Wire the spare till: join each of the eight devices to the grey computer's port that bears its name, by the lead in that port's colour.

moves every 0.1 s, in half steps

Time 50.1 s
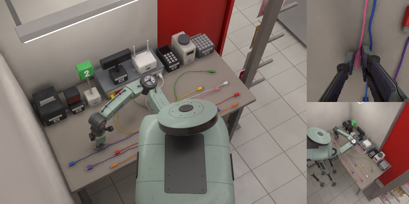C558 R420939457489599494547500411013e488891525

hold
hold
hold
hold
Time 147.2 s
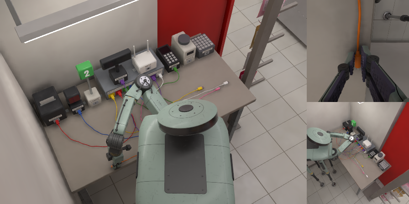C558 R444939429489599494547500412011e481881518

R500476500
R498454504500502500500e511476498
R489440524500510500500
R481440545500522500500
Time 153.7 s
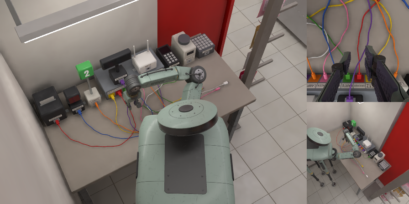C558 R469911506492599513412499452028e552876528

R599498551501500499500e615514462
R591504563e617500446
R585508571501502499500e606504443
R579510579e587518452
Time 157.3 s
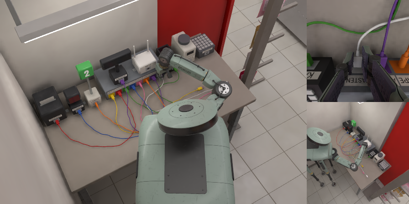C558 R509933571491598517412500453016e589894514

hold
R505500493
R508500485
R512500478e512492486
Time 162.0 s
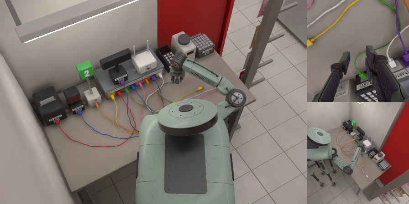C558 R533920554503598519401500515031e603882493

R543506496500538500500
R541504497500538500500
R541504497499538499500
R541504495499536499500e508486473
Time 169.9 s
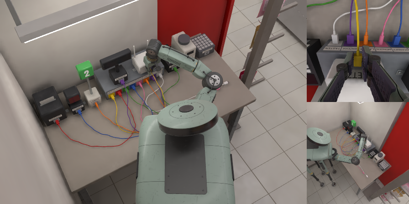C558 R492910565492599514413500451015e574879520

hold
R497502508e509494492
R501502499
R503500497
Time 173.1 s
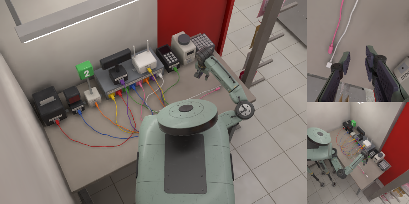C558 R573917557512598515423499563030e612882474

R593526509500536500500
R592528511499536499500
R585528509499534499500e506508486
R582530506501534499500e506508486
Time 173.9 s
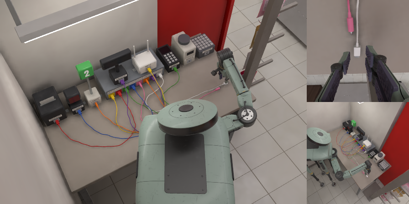C558 R605928560517598508457500590030e615887469

hold
hold
hold
R499512501501500499496
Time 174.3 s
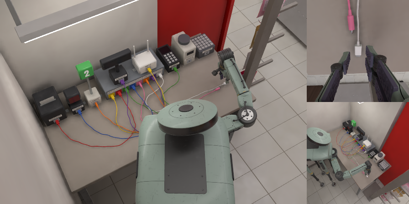C558 R605928560517598508458500591030e615887469

R500526503
R500538503
R499540501
R499536499
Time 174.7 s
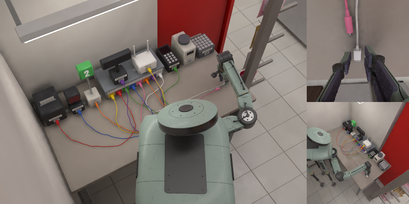C558 R605935560517598509458500591026e616891469

R499528499500500500473
R500516500
R501506501e499496501
hold
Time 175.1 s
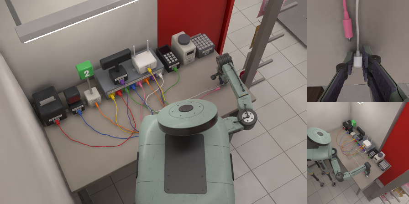C558 R605938560517598509458500591016e616893468

hold
hold
R500496500
R500478500
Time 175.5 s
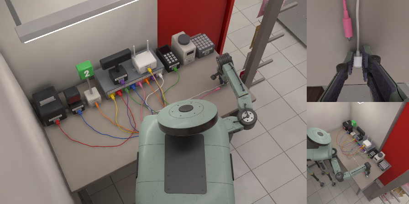C558 R605938560517598509458500591015e616892468

R499458501500498500500
R495440510500490500500
R492438521500480500500
R487454531499470499500e488478525
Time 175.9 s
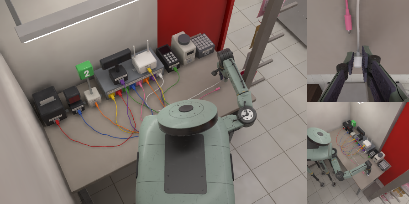C558 R604928562516598510451499587015e615888471

R486476535499466499500e489486526
R486490538500464500500e490496528
R484490539500462500500
R483490538500462500500
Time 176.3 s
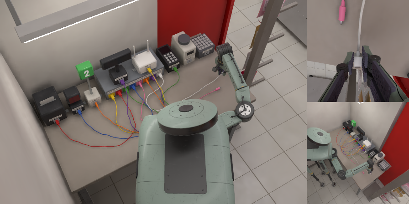C558 R601924570514598513431500572015e612887477

R483490538500462500500
R484490539503462500500
R484488539503462500500
R486490538501462499500e488498528
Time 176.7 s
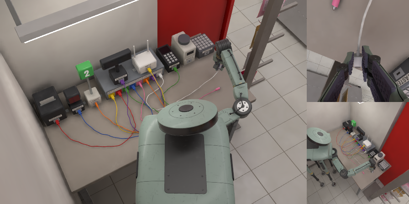C558 R598921578510598517414500551015e610888483

R486492538500462500500e485496531
R486494538500462500500e485500531
R487498536500462500500e485502531
R492500535501460499500
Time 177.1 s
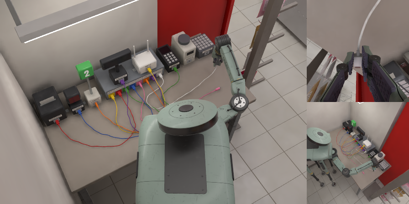C558 R595920585505598518403500525015e607887489

R493504534501462499500
R496508534500462500500
R496512534500462500500
R499516531501462499500
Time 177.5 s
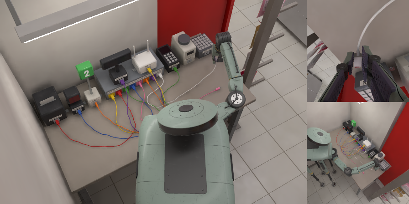C558 R594922592499598519400500498015e604890496

R500520530501462499500
R500522533500462500500
R499524534500464500500
R491528538500466500500e475508534
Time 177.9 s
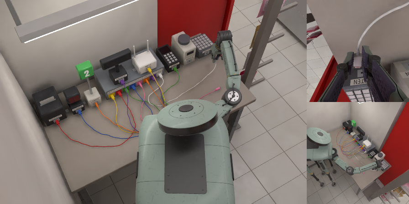C558 R594926599494598518404500471015e600893502

R486532540501470499500
R481530542501474499500
R483526535501482499500
R489516521500490500500
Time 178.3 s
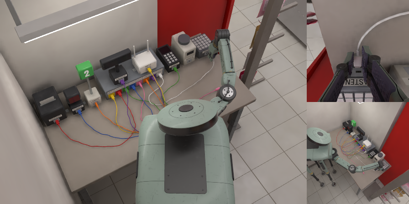C558 R590932607491598517411500454015e594895509

R497506508
hold
hold
hold
hold
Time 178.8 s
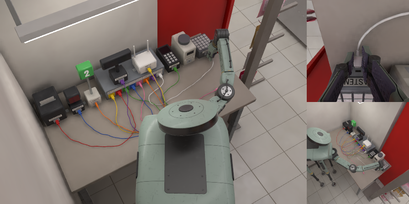C558 R590933608491598517412500453015e593896511

R494500508500498500500
R489500518500496500500
R486500524
R486500524501498499500
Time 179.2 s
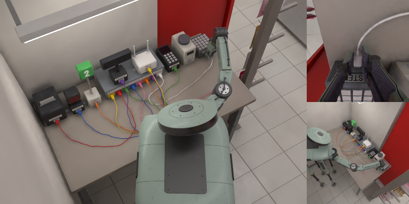C558 R588933611491598516413500451015e590895514

R486500524
R485500528
R486500526
R489502521
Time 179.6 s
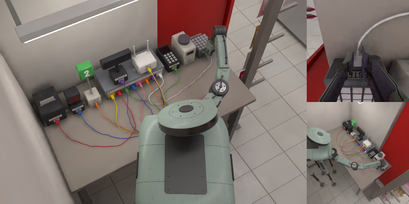C558 R588933613491599514413499451015e585895517

R497502508
R501502499
R502500496
hold
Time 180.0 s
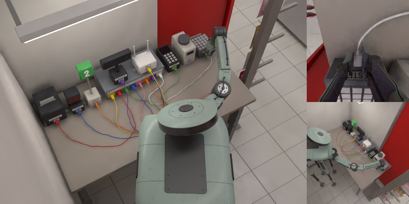C558 R588933612491598517413501451015e588895515

hold
R500500500499500501510
hold
hold
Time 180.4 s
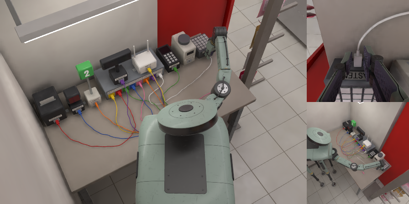C558 R588933612491598516413500451026e588895515

hold
R500496497
R503480492
R509460483
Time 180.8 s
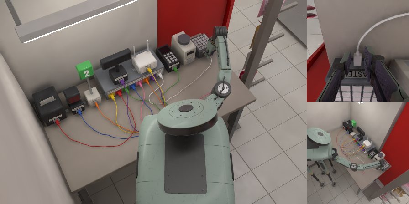C558 R588930611491598516413500451025e589895514

R521444461500510500500e528470466
R531442442500520500500e548470442
R535454429500530500500e558478430
R528472430500536500500e555488430
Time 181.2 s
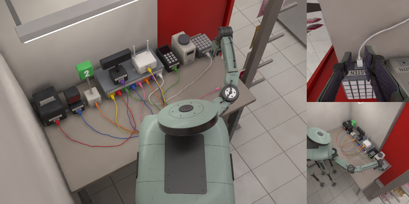C558 R594920599494598518406501465025e597889505

R517488438499540501500
R506496445497540500500
R500504450496538501500
R498506453496538501500
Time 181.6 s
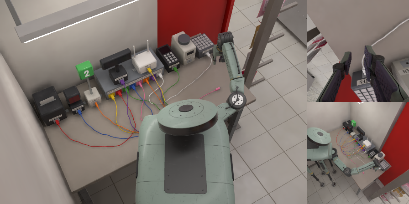C558 R595920588499598518400500492025e605889493

R496506455497538500500
R496506455497540500500e518492461
R496506455499538501500e517492462
R496506455497538503500e516494464
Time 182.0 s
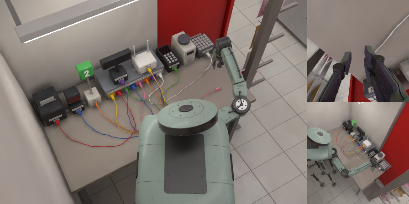C558 R594921579504598517402500520025e609888485

R495506453497538503500e514494465
R496506455496538501500
R498506453497538500500
R496506455499538501500
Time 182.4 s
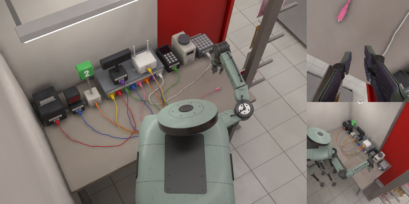C558 R594922569508599514411500546025e612887478

R496506455499538501500
R496508457497538503500
R497510462497534503500
R496512463497532503500e505492473
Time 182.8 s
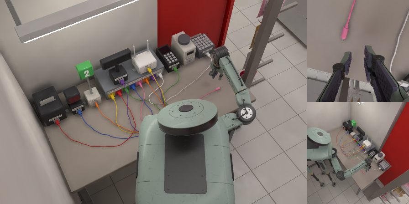C558 R593924561509599511426500567025e614887472

R497512465499530501500
R496512466499528501500
R497514467499526501500
R498514469499526501500
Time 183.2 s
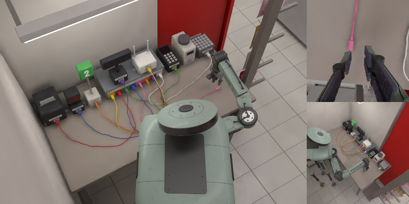C558 R592927554511599508441500581025e615886467

R498514472499524501500
R497512476499520501500
R498506486499512501500
hold
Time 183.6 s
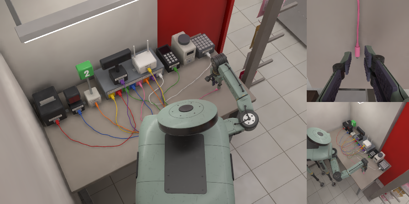C558 R592928550511599506451500587025e616887463

R500500500
hold
R500502500500500500497
R501512501
R503526500
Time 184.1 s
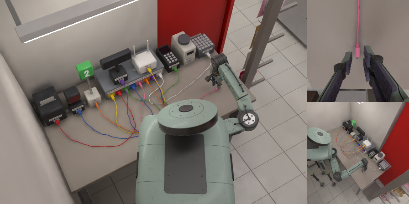C558 R592929550511599506451500587022e616887463

R501538499
R499540499e504516496
R499534499e503512497
R500528500500500500477e503508494
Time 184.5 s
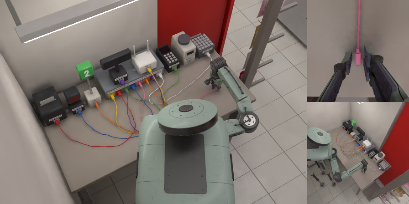C558 R592937549511599506451500587022e617891462

R500516500e501506499
R501506501
hold
hold
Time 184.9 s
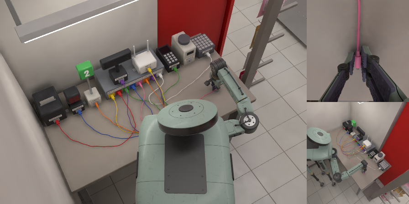C558 R592939550511599506451500587012e618892462

hold
R500494500
R500476500
R499456501500498500500
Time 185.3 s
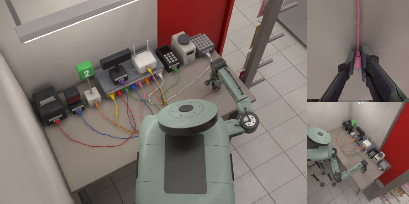C558 R592937550511599506451500587011e617891462

R492440512500490500500
R486438524500478500500
R479456533500468500500e487478533
R476474539500464500500
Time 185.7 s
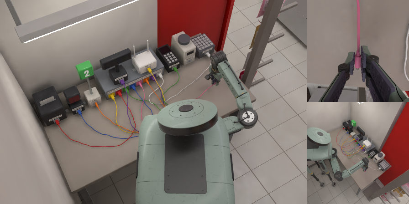C558 R590926554509599507439500579011e615886467

R474488540500462500500
R474490540500460500500
R474488540501460499500
R476488542501462499500
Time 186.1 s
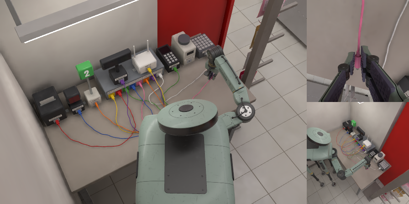C558 R584923562507599510420500560011e613886476

R476490542500460500500e486500538
R474490540500460500500e484496536
R473492539500462500500e485498533
R475494537501462499500
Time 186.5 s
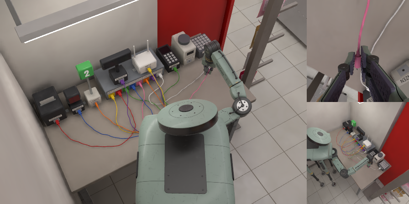C558 R579921570504599511406500535011e610886484

R475498534500460500500
R473500533501460501500
R473504530501462501500
R472510529501462499500
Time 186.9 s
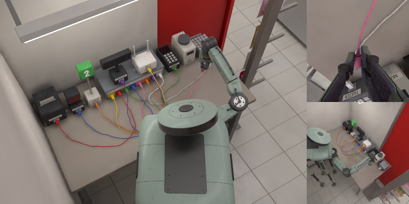C558 R574921577501599512400500507011e606888491

R472514526501460499500e488508525
R474520522500462500500e489510521
R474522522500462500500e489514521
R472526523500462500500e488518525
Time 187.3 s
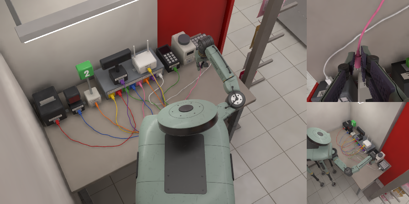C558 R568925582498599512402500479011e604891496

R471530530500464500500e483518532
R472532537500468500500
R474532540501474501500
R479528536503480500500
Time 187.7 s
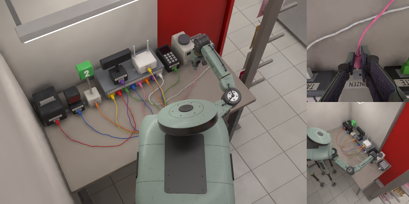C558 R562931589495599511410500457011e600895503

R488518522501488499500
hold
hold
hold
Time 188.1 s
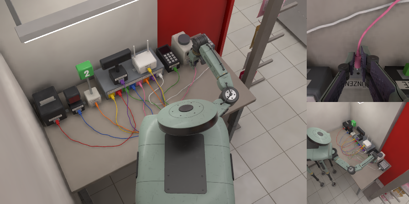C558 R560934592495599511412501452011e598896505

hold
R495500510500498500500
R488500519500494500500
R486500524
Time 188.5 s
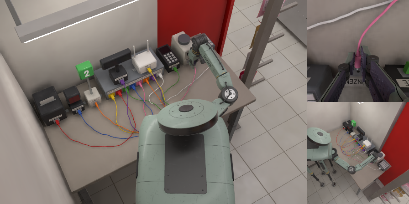C558 R559934594494599511413500451011e597896507

R488500522
R488498522
R486498526
R489498524
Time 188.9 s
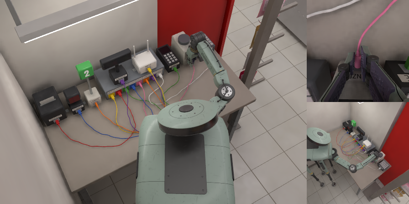C558 R558934597495600508414500450011e593896511

R492498515
R498498507
R503498497e516496482
R503498494
